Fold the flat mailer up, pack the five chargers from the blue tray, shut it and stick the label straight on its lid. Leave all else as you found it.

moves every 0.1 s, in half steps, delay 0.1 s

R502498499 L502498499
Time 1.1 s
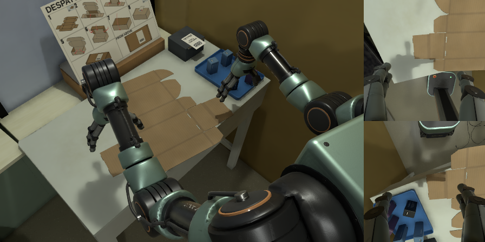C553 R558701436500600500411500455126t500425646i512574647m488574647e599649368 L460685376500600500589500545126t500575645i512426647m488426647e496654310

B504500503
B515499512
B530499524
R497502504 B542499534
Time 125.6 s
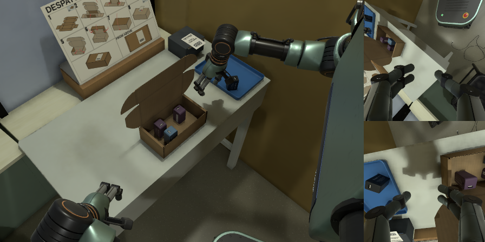C553 R536703446489598514420500440053t500464645i512535646m488535646e615634408 L465674317512587548479549416040t500529645i512472646m488472646e527649260

R532498596500512500500
R515498605500512500500
R507498603500512500500
R504496602500512500500
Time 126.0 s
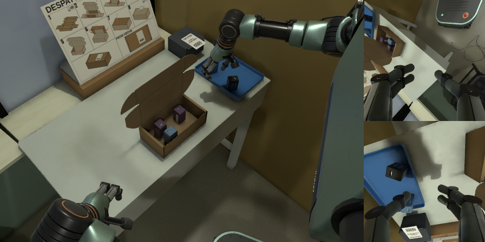C553 R540704467490599514415499447053t500464645i512535646m488535646e611628416 L465674317512587548479549415040t500529645i512472646m488472646e527649260

R505498599502510499500
R506514589502510499500
R505528574503508501500
R503524539503504501500
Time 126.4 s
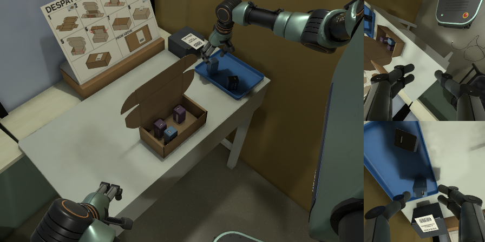C553 R541707486491599515412499453053t500464645i512535646m488535646e597627420 L465674317512587548479549415040t500529645i512472646m488472646e527649260

R500508513
R501498497502500499500
hold
R502502495
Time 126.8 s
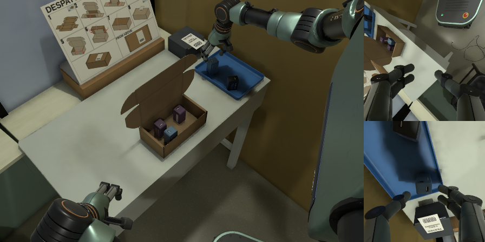C553 R541708488492598515411500454053t500464645i512535646m488535646e594627420 L465674317512587548479549415040t500529645i512472646m488472646e527649260

R501520497502496499500
R501538497502492499500
R500538496
R500528496
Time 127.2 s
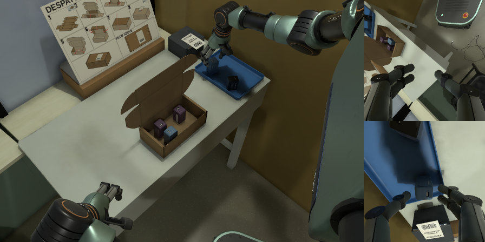C553 R541715488492598515413500451053t500464645i512535646m488535646e590628419 L465674317512587548479549415040t500529645i512472646m488472646e527649260

hold
R503502496
hold
Rt500504500i500496500m500496500
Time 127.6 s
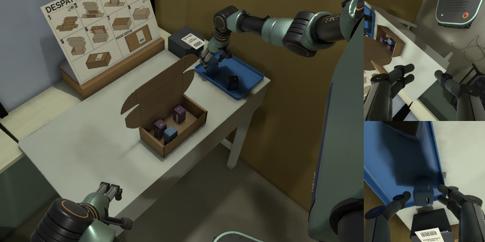C553 R541716488492598516413500451053t500464645i512535646m488535646e589628419 L465674317512587548479549415040t500529645i512472646m488472646e527649260

Rt500512500i500488500m500488500
hold
Rt500502500i500499500m500499500
Rt500505499i500497499m500497499
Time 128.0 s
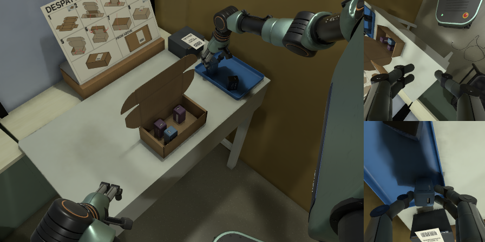C553 R541716488492598516413500451036t500473646i512526647m488526647e589629419 L465674317512587548479549415040t500529645i512472646m488472646e527649260

Rt500511497i500492498m500493498
Rt500517495i500486497m500486497
Ri500487497m500488497
Rt500516495i500487497m500488497
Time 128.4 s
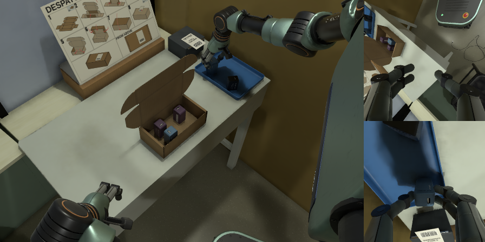C553 R541716488492598516413500451033t500475645i512525646m488524646e589629419 L465674317512587548479549415040t500529645i512472646m488472646e527649260

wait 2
Rm500488497
R502490499
R502454499
R501414497
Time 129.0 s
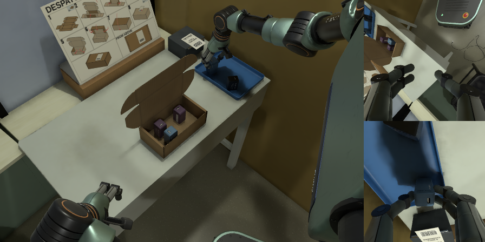C553 R541714488491598516413500451033t500475645i512525646m488524646e591628419 L465674317512587548479549415040t500529645i512472646m488472646e527649260

R501392488500496500500
R498400470500492500500
R489432440500490500500
R481460413498490501500
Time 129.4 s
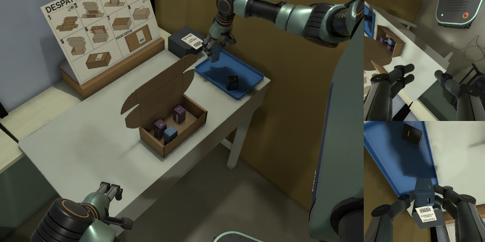C553 R540696485491598516415501448033t500475645i512525646m488524646e602624422 L465674317512587548479549416040t500529645i512472646m488472646e527649260

R475486398497490499500
R475492393499490498500
R475498393500490500500
R477496397498490501500
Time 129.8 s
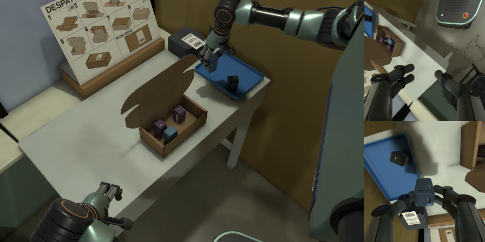C553 R535693464491598515419501442033t500475645i512525646m488524646e610625419 L465674317512587548479549415040t500529645i512472646m488472646e527649260

R474498394498490501500
R470496396498490501500
R464498397500490500500
R456496403500490500500
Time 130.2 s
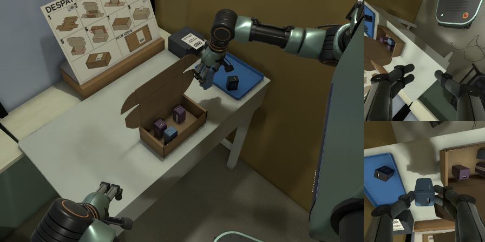C553 R528693440489598514424501435033t500475645i512525646m488524646e611636407 L465674317512587548479549415040t500529645i512472646m488472646e527649260

R449496407500492500500
R445498409500492500500
R448508414500490500500
R455514424500492500500
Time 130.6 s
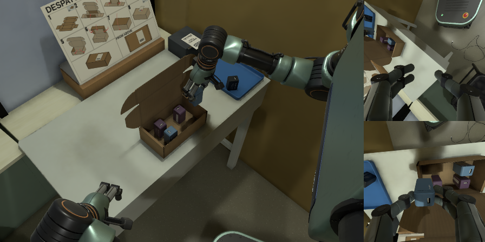C553 R519694424488598513427501431033t500475645i512525646m488524646e602645393 L465674317512587548479549415040t500529645i512472646m488472646e527649260

R472510451500494500500
R491502482500498500500
hold
hold
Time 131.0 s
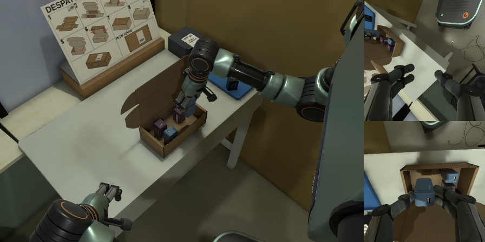C553 R514696416488598513430501429033t500475645i512525646m488524646e595650381 L465674317512587548479549416040t500529645i512472646m488472646e527649260

hold
hold
R502534499498500501500
R503570501
